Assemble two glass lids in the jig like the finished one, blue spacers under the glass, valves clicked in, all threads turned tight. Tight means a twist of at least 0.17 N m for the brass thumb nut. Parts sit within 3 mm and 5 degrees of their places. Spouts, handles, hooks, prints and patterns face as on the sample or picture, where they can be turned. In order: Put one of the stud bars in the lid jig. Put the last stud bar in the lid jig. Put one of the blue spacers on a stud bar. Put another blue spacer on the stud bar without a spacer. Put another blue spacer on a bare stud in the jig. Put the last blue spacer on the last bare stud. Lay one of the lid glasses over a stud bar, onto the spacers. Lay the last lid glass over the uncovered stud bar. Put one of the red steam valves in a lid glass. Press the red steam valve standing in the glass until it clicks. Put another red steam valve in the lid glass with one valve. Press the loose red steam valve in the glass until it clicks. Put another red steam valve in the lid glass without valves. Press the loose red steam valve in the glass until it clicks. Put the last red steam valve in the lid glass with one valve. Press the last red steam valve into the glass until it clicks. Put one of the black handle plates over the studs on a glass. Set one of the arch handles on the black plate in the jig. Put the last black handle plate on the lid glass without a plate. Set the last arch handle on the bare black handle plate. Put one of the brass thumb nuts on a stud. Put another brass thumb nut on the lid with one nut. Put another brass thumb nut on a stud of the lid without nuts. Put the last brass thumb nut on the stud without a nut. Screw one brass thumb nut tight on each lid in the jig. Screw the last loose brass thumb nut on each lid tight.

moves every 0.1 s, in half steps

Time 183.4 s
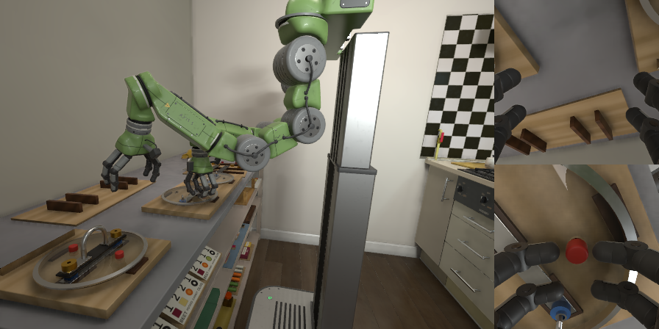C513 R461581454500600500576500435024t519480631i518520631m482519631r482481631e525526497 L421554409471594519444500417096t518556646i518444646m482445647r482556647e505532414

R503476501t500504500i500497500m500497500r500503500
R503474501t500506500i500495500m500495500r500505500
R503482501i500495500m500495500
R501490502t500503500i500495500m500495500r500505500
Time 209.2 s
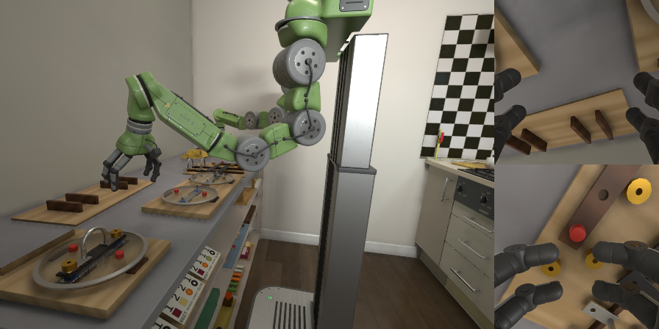C513 R459575618500600499551499414024t518480630i518520630m482520630r482480630e512515563 L422554409471594519444500417096t518556646i518444646m482445647r482556647e505533414

hold
hold
R501500496
hold
R501498496
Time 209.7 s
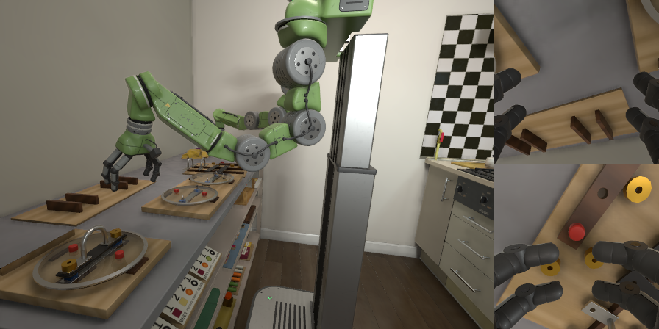C513 R458575618500600500551500414024t518480630i518520630m482520630r482480630e512515563 L421554409471594519444500417096t518556646i518444646m482445647r482556647e505533414

hold
hold
R503516497
R501534497
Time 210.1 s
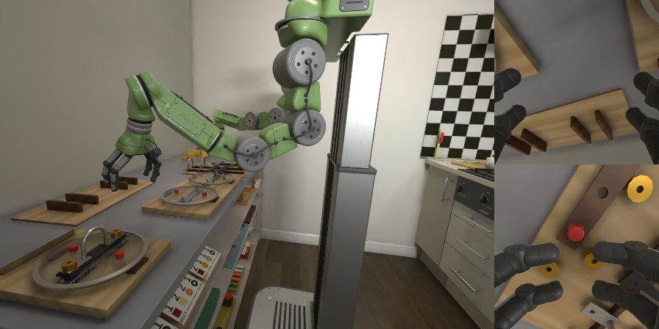C513 R458578618500600500551500414024t518480630i518520630m482520630r482480630e512516563 L422554409471594519444500417096t518556646i518444646m482445647r482556647e505533414

R502542499
R502538499
R502530499
R501520497
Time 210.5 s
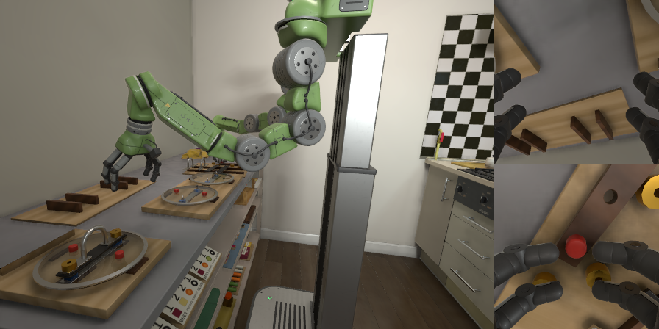C513 R458585618500600499551499414024t518480630i518520630m482520630r482480630e512519563 L421554409471594519444500417096t518556646i518444646m482445647r482556647e505533414

R501510497
hold
R502498499
Rt500504500i500498500m500498500r500502500
Rt500506500i500495500m500495500r500505500
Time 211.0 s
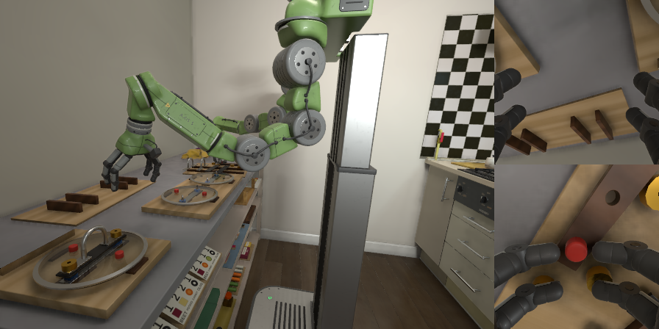C513 R458586618500600500551500414022t518481631i518519630m482520630r482481630e512519563 L422554409471594519444500417096t518556646i518444646m482445647r482556647e505533414

hold
Rt500503500i500495500m500495500r500505500
Rt500502500i500495500m500495500r500505500
Rt500498500i500501500m500495500r500505500
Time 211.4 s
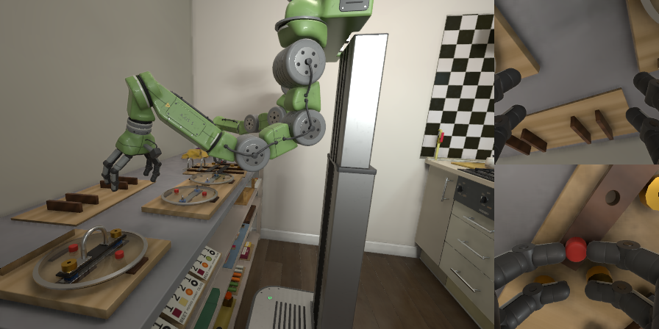C513 R458586618500600500551500414013t518485631i518515631m482513630r482487630e512519563 L422554409471594519444500417096t518556646i518444646m482445647r482556647e505533414

Ri500501500m500495500r500505500
Rm500495500r500505500
Rm500495500r500505500
Rm500495500r500505500
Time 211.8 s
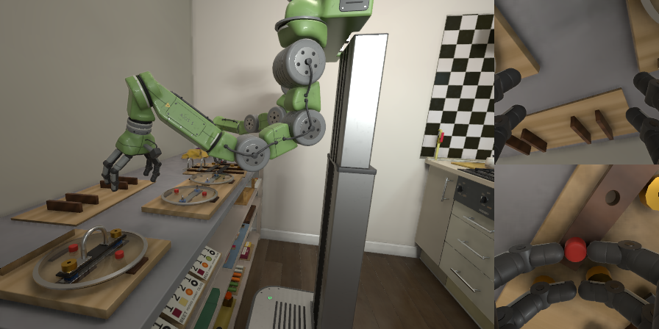C513 R458587618500600500551500414017t518483631i518516631m482508630r482492630e512519563 L421554409471594519444500417096t518556646i518444646m482445647r482556647e505533414

Rt500501500i500499500m500498500r500502500
Rt500506498i500493497m500495497r500505497
Rt500504500i500498500m500497500r500503500
Rt500502500i500499500m500499500r500501500
Rt500505498i500493497m500493496r500507496
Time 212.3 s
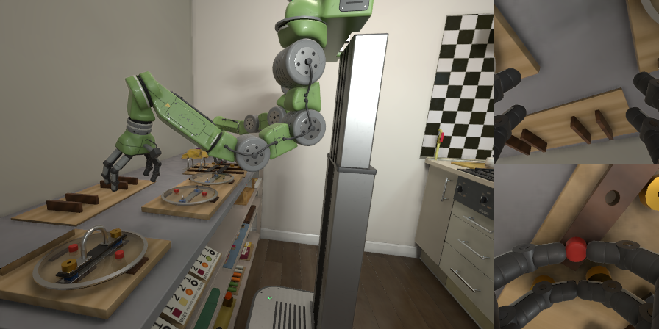C513 R458586618500600500551500414013t518485631i518515631m482507631r482494631e512519563 L422554409471594519444500417096t518556646i518444646m482445647r482556647e505533414

Rt500508495i500487492m500487491r500513491
Rt500510494i500484490m500485489r500515489
Ri500485491
Rt501510494i500484491m500484490r500516490
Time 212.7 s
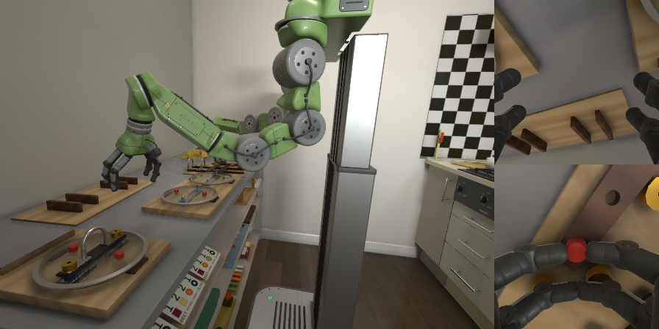C513 R458586618500600500551500414011t518487630i518514630m482506630r482494630e512519563 L421554409471594519444500417096t518556646i518444646m482445647r482556647e505533414

hold
hold
R503480497
R503462491
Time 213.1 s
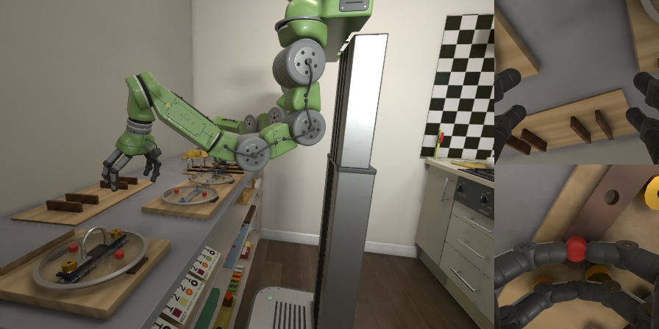C513 R458585618500600500551500414011t519487630i518514630m482506631r482495631e512519562 L421554409471594519444500417096t518556646i518444646m482445647r482556647e505533414

R507456464
R509462432500498500500
R513472407
R515482394500498500500
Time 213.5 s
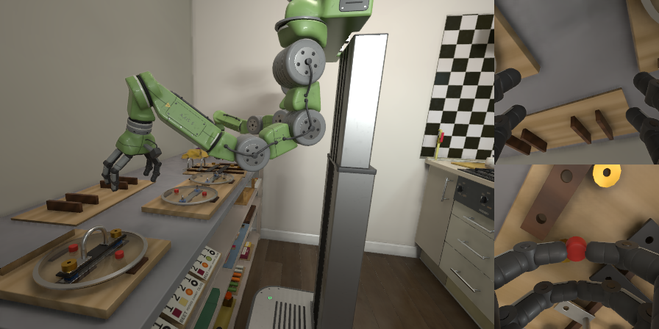C513 R460578606500600501552501414011t519487630i518514630m482506631r482495631e517521553 L422554409471594519444500417096t518556646i518444646m482445647r482556647e505533414

R515488389
R515488387497498499500
R515488387
R515490389497498499500
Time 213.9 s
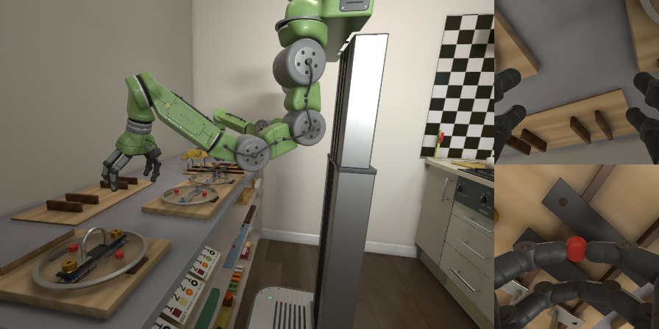C513 R463575582500600501553501415011t519487630i518514630m482506631r482495631e526524538 L421554409471594519444500417096t518556646i518444646m482445647r482556647e505533414

R514490390
R515490387e537506452 Le498498501
R515490387497498499500
R515490389
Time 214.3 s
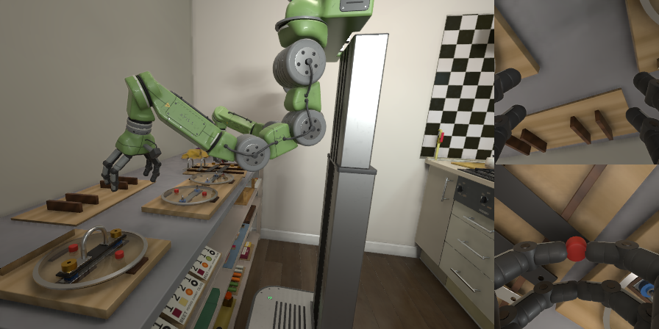C513 R466573559500600501554501416011t519487630i518514630m482506631r482495631e535526527 L421554409471594519444500417096t518556646i518444646m482445647r482556647e505532414

R515490389
R515490389497498499500
R515494389
R514500390498498501500i501484491
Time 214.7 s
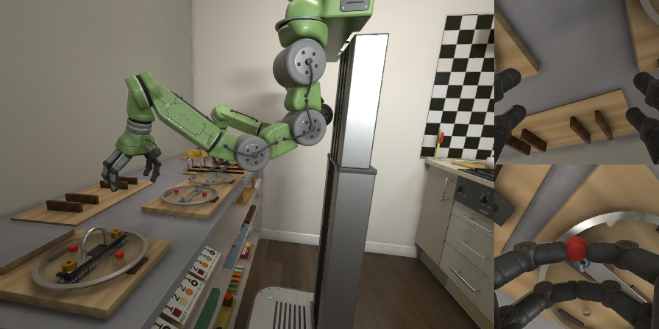C513 R469571536500600501555501416011t519487630i518514630m482506631r482495631e543524521 L422554409471594519444500417096t518556646i518444646m482445647r482556647e505532414

R514510396i501484491
R513514407t499510494i501484491
R511514427i502484491
R508512449497498499500i502484491
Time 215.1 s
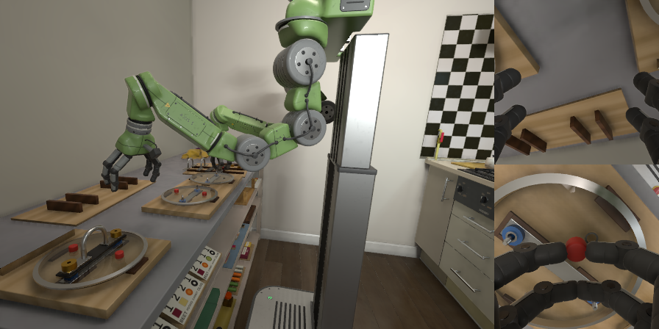C513 R471573516500600501555501416011t518487630i518514630m482506631r482495631e548523518 L421554409471594519444500417096t518556646i518444646m482445647r482556647e505532414

R504508475i502484491
R502502493i502484491
R502500499498500501500i502484491
Ri502484491
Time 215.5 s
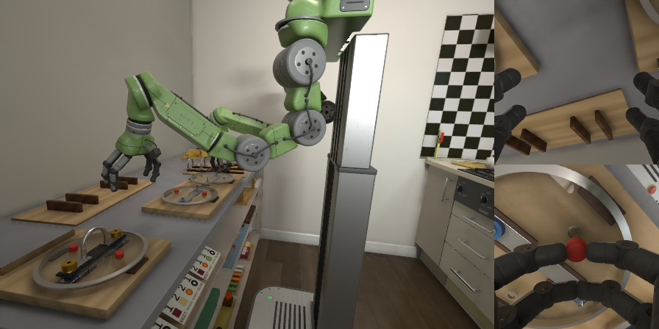C513 R472574513500600500556500417011t518487630i518514630m482506631r482495631e548524518 L421554409471594519444500417096t518556646i518444646m482445647r482556647e505532414

R503502501i502484491
R503508501i502484491
R501514502498500501500i502484491
R501518504i502484491e500520500 Le500498500
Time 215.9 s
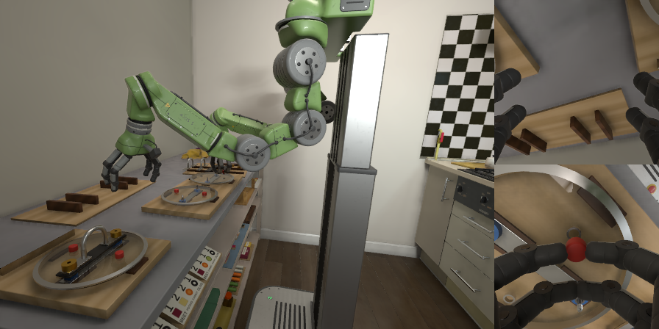C513 R472576513500600500556500417011t518487630i518514630m482506631r482495631e548524518 L422554409471594519444500417096t518556646i518444646m482445647r482556647e505532414

R501518504i502484491e500524500 Le500496500
R503516501i502484491
R502512499i502484491
R502510499i502484491
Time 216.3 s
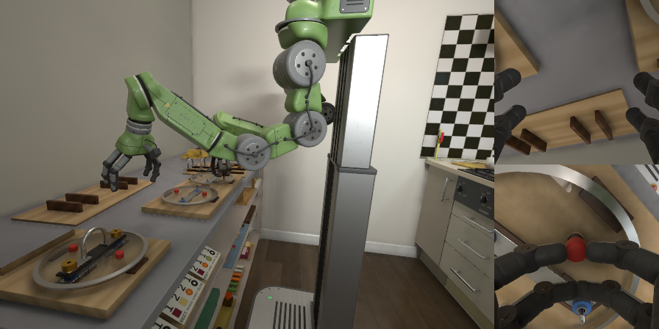C513 R472579513500600499556499417011t518487630i518514630m482506631r482495631e548528518 L421554409471594519444500417096t518556646i518444646m482445647r482556647e505532414

R503510501i502484491
R503512501i502484491
R503516501t500510495i502484491
Ri502484492
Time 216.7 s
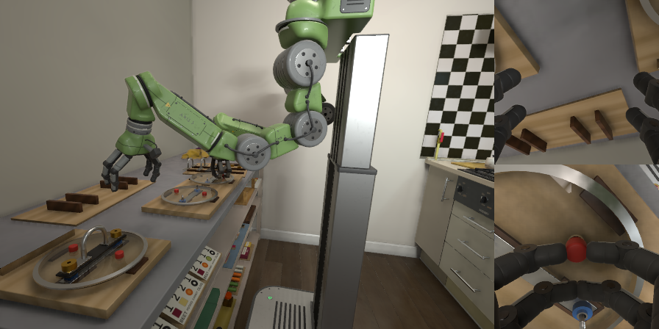C513 R471581514500600500556500417011t518487630i518514630m482506631r482495631e548529518 L422554409471594519444500417096t518556646i518444646m482445647r482556647e505532414

Ri502484491
Ri502484492
Ri502484492
Rt500512494i502481489m500482487r500518487
R504504499t500518488i501473481m500474478r500526478
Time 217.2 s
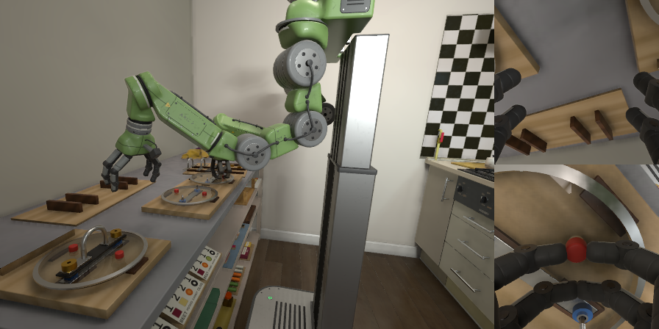C513 R471582514500600500556500417011t518487630i518514630m482506631r482495631e548529518 L422554409471594519444500417096t518556646i518444646m482445647r482556647e505532414

R504500499t500515491i501477485m500478483r500522483
Rt500505497i500491496m500492496r500508496
R502500499t500499500i500500501m500501501r500499501
Ri500501500m500502501r500498501
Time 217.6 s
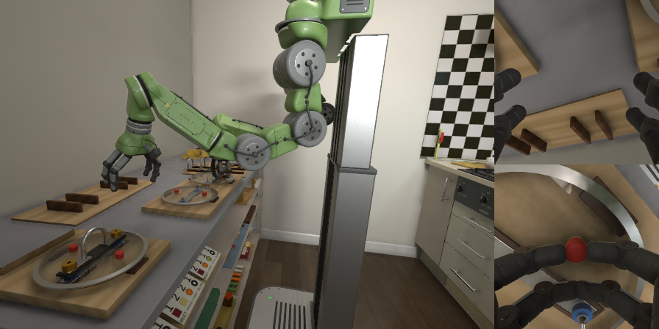C513 R472582514500600499556500417012t517486630i518514630m482506631r482494631e548529518 L421554409471594519444500417096t518556646i518444646m482445647r482556647e505532414

Rt500498500i500502500m500503500r500498500
Rt500498500i500503500r500498499
Rt501494500i500506500m500507499r500493499
Rt501492501i500507500m500511500r500488500
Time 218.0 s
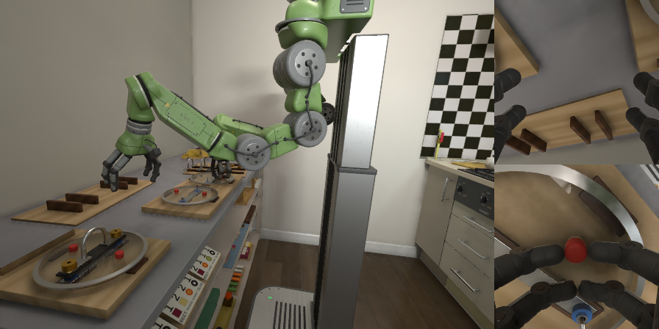C513 R472582513500600499556499417019t517483630i518517630m482509631r482491631e548529518 L421554409471594519444500417096t518556646i518444646m482445647r482556647e505532414

R503498501t501496500i500504500r500489500
Rt500501500i500501500r500493500
Ri500498500m500503500
hold
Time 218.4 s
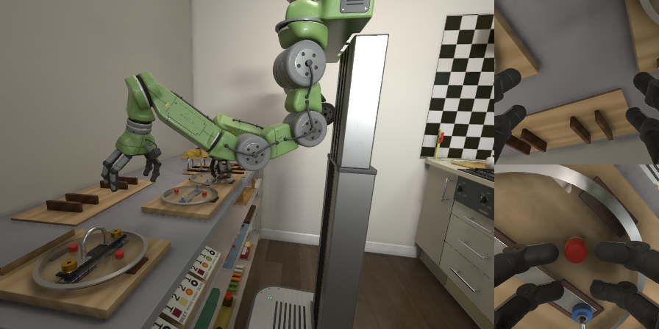C513 R472582514500600499556499417025t518480630i518521630m482519631r482481631e548529518 L422554409471594519444500417096t518556646i518444646m482445647r482556647e505532414

R502496499
R502486499
R503476501t500503500i500498500m500497500r500503500
R503476501t500505500i500495500m500495500r500505500
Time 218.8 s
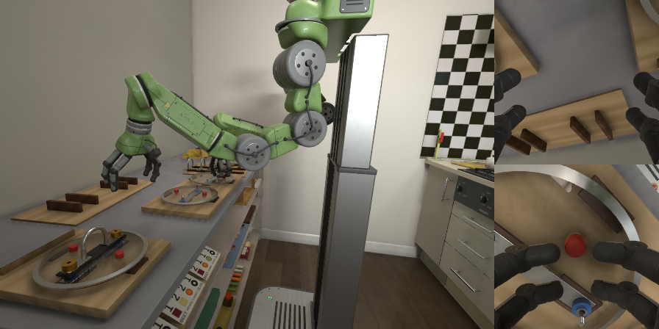C513 R472579513500600499556500417022t518481630i518519630m482519631r482481631e548528518 L421554409471594519444500417096t518556646i518444646m482445647r482556647e505532414

R503482503m500495500r500505500
Rt500503500i500495500m500495500r500505500
Rt500503500i500495500m500495500r500505500
Ri500495500m500495500r500505500
